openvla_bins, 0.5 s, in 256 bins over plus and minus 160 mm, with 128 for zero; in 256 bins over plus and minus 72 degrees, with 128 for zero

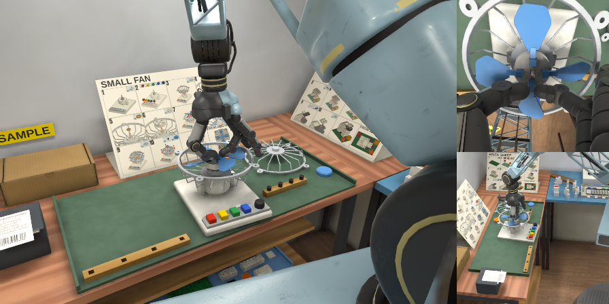R -24 11 899, 5 90 42, 88 -24 40, 5, tips 0 -17 158, 30 105 172, 0 12 160, -30 101 174. Camera 566, 1 -89 -46

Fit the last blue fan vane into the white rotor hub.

129 132 129 128 128 128 0 128 128 128 128 128 128 128 128 128 128 128 128
